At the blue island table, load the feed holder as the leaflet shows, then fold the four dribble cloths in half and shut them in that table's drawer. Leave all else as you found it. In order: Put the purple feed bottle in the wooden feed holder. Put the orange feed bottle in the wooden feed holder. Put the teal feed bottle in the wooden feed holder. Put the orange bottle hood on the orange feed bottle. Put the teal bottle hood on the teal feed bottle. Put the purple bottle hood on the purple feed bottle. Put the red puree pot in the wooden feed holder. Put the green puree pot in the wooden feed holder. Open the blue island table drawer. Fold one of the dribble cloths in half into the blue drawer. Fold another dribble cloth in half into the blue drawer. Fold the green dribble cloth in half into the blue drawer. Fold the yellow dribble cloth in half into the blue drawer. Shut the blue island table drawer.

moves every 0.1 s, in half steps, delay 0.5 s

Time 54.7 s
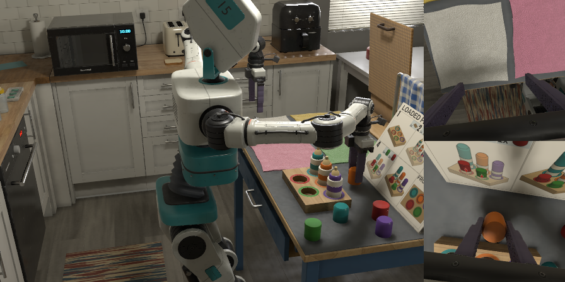C525 R620718639500600500518500402044e578645577 L542692753500600500517500402128e475626788

R473448496
R463460495
R460464494
R461466496
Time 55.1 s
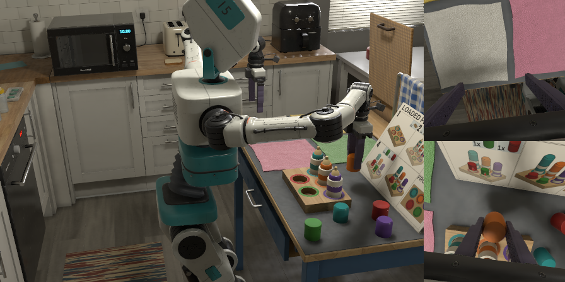C525 R618704638500600500518500402044e577639575 L542692753500600500517500402128e475626788

R456480493
R451494493e488490477
R451500491e488492477
R453502492e489496478
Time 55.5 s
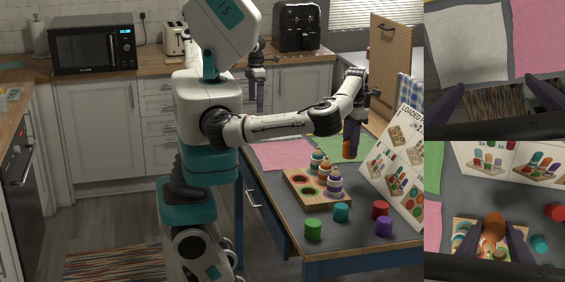C525 R612692637500600500518500402044e575634573 L542692753500600500517500402128e475626788

R467502494
R482504495
R489506497
R491508499
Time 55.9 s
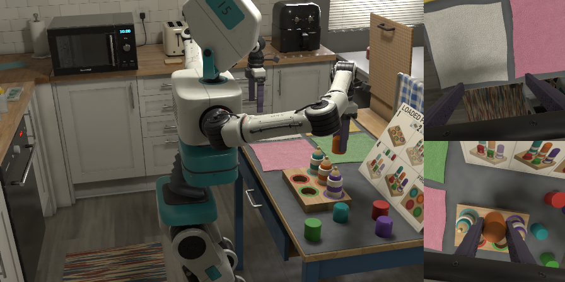C525 R602687636501600500518500402044e572631568 L542692753500600500517500402128e475625788

hold
R498502501
hold
hold
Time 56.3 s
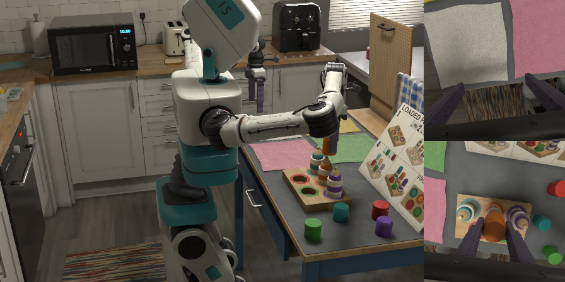C525 R595687634500600500518500402044e570631564 L542692753500600500517500402128e475626788

R500508500
R500516500
R500520500
R500520500
R497520499
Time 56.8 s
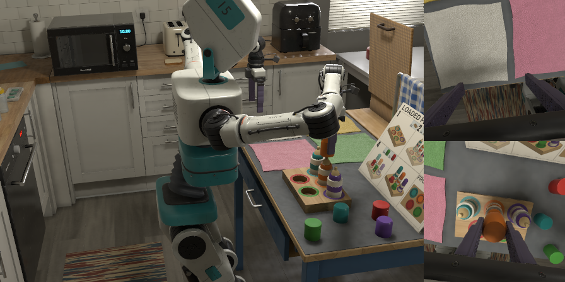C525 R593689634500600500518500402044e570631564 L542692753500600500517500402128e475626788

R497518499
R500516500
R500512500
R500510500
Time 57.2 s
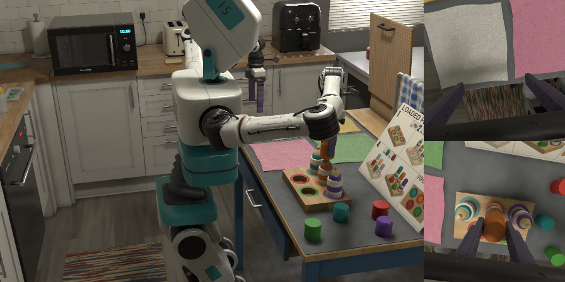C525 R593692634500600500518500402044e570632563 L542692753500600500517500402128e475626788

R500512500
R500512500
R500510500
R500510500
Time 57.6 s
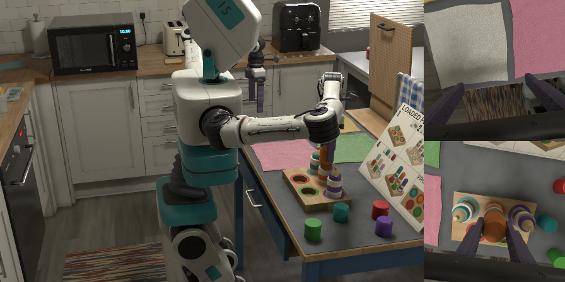C525 R593696634500600500518500402044e571634563 L542692753500600500517500402128e475626788

R500508500
R500508500
R500508500
R500508500
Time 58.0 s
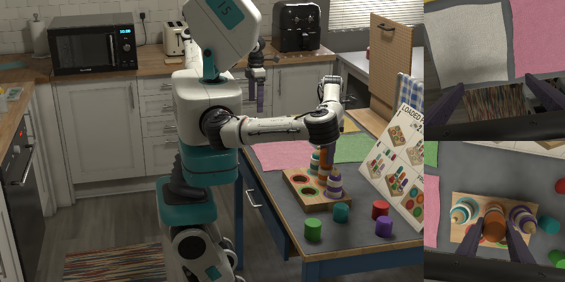C525 R593698634500600500518500402044e571636563 L542692753500600500517500402128e475626788

R500508500
hold
hold
R500506500
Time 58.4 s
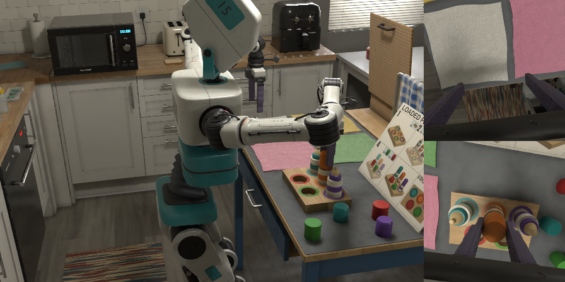C525 R593700634500600500518500402044e571636563 L542692753500600500517500402128e475626788

R500510500
R500512500
R500514500
hold
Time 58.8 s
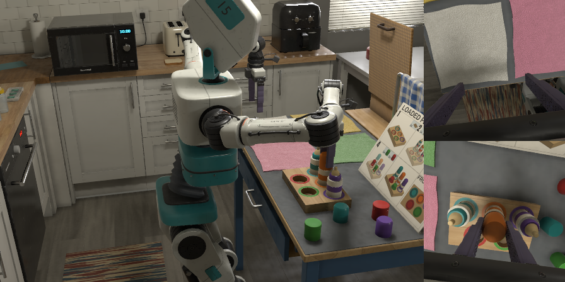C525 R593701634500600500518500402044e571637563 L542692753500600500517500402128e475626788

hold
R500510500
R500504500
R500498500
R500492500
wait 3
R500490500500500500492
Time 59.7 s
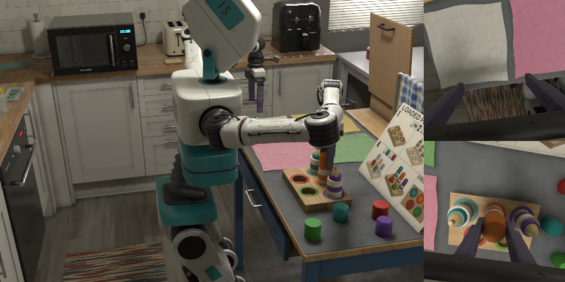C525 R593701634500600500518500402044e571637563 L542692753500600500517500402128e475626788

R500480500
R500476500
R500478500
R500486500
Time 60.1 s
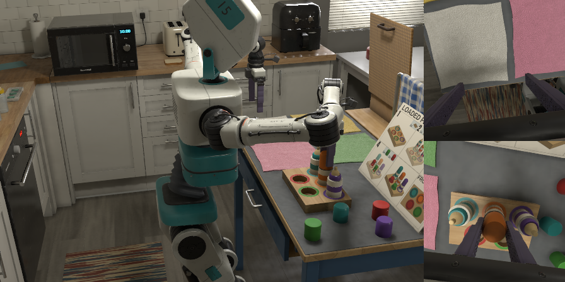C525 R593700634500600500518500402044e571637563 L542692753500600500517500402128e475626788

R500498500
R500510500
R500520500
R500522500e499500498
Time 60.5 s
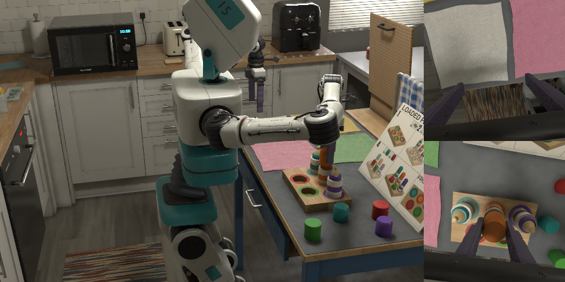C525 R593696634500600500518500402044e571635563 L542692753500600500517500402128e475626788

R500518500e499500498
R500514500
R500514500
R500512500
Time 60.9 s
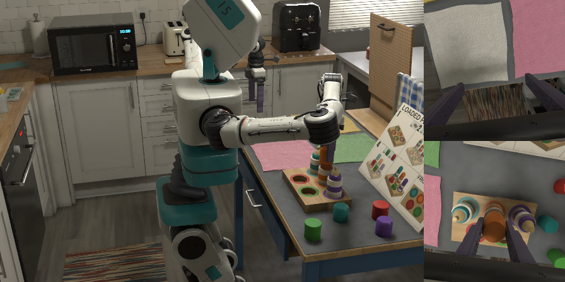C525 R593697634500600500518500402043e571635563 L542692753500600500517500402128e475626788

R500510500
R500512500
R500514500
R500518500
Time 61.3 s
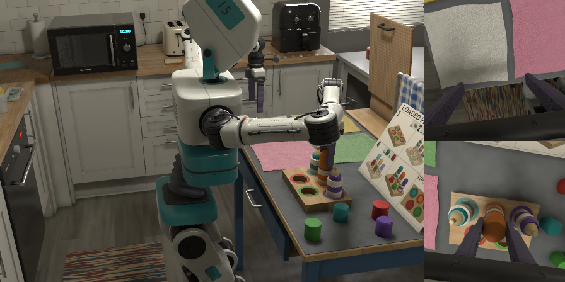C525 R593701634500600500518500402043e571636563 L542692753500600500517500402128e475625788

R500522500
hold
hold
hold
R500518500
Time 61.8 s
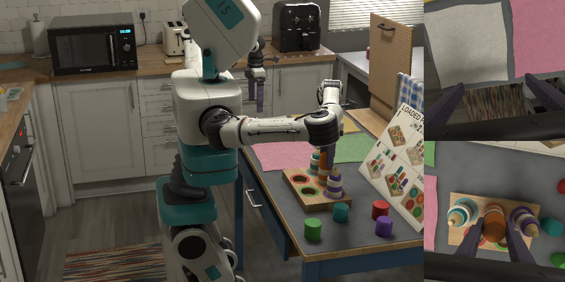C525 R593701634500600500518499402043e571637563 L541692753500600500517500402128e475625788

R500512500
R500506500
R500500500
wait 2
R500498500
R500496500
hold
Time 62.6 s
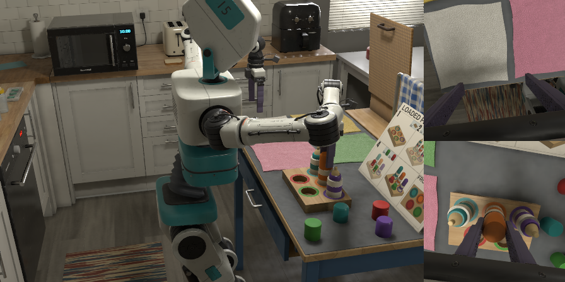C525 R593701634500600500518500402043e571637563 L542692753500600500517500402128e475626788

hold
hold
R500504500500500500504
R500506500
R499506498
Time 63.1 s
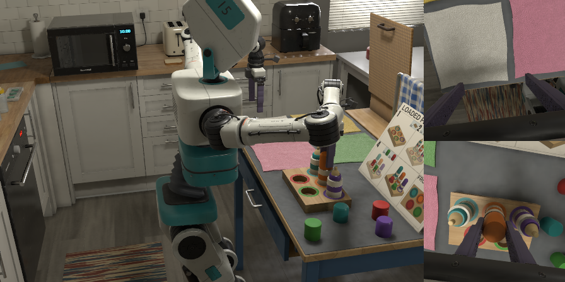C525 R593701634500600500518500402043e571637563 L542692753500600500517500402128e475625788

R500506500
R500506500
R500506500500500500520
R500504500
R500496500
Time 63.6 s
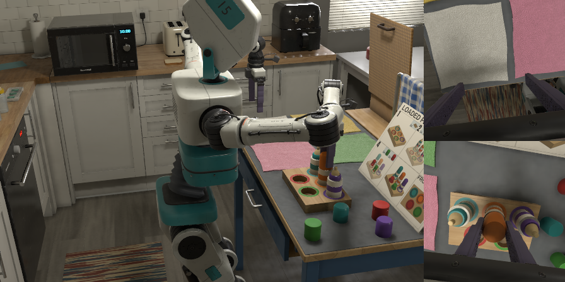C525 R593701634500600500518500402043e571637563 L542692753500600500517500402128e475625788

hold
hold
hold
R477498495
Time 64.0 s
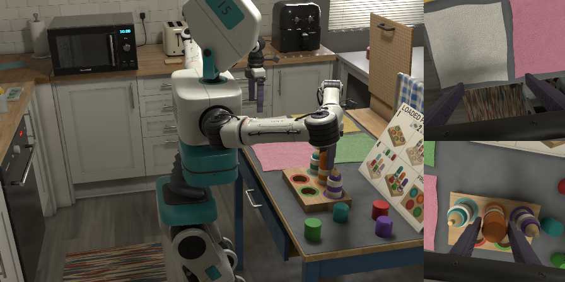C525 R593702634500600500518500402064e571637563 L542692753500600500517500402128e475626788

R453496492501500502500
R444494491
R446496484501500502504
R459502459
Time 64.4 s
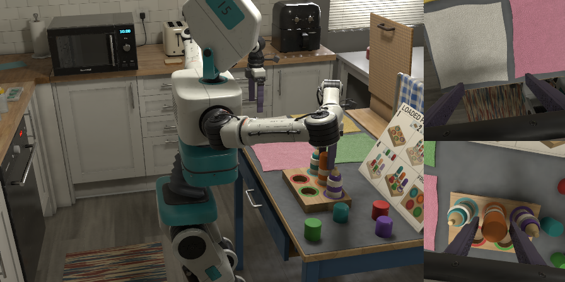C525 R593701634500600500518500402064e571637562 L542692753500600500517500402128e475626788

R475508430e457510434
R493514416e447512427
R512518414
R519520416498500501500
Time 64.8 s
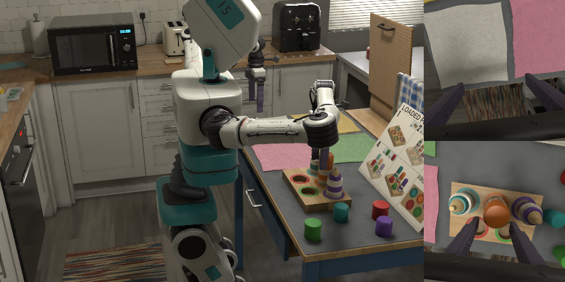C525 R585701633500600500518500402064e569637559 L542692753500600500517500402128e475625788

R521520415
R521518415
R522518419
R531522441
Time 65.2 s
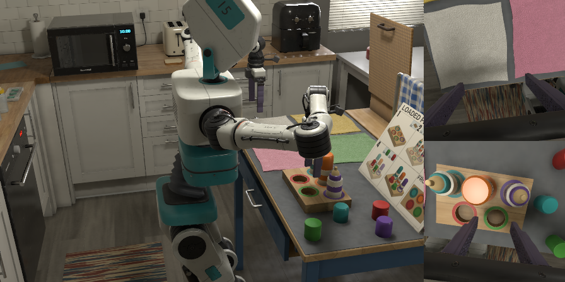C525 R579702622500600501518501402068e561639546 L542692753500600500517500402128e475626788

R542524467
R544526481
R543526484
R535530491
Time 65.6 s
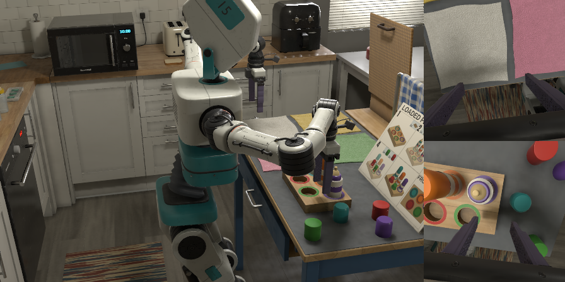C525 R583706601499600501518501402068e548644534 L542692753500600500517500402128e475626788

R523536499e511502507
R511536501e506498504
R503530501e503506501
R500528500e500508500
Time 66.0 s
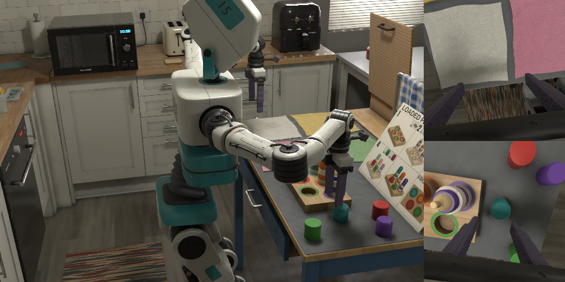C525 R590711592499600501518501402068e546647532 L542692753500600500517500402128e475626788

R500526500e499508498
R501514502e500504500
hold
R500500500
